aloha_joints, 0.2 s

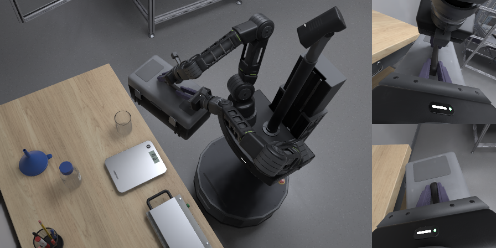R joints 17 -23 13 134 -60 62 93, 356 -434 950, 20 -61 -77, -95 -31 0, 22. L joints -5 45 61 127 38 -29 102, 319 -323 948, 29 -88 -38, -95 -32 1, 22. Torso joints 411. Camera 890 469 2283, -32 -40 -86, -85 52 8
[-0.091, 0.785, 1.065, 2.210, 0.666, -0.508, 1.777, 0.20, 0.299, -0.393, 0.228, 2.336, -1.055, 1.085, 1.616, 0.20, 0.411]

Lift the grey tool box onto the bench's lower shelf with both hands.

[-0.099, 0.766, 1.070, 2.200, 0.695, -0.498, 1.768, 0.00, 0.295, -0.404, 0.235, 2.320, -1.040, 1.101, 1.600, 0.00, 0.386]
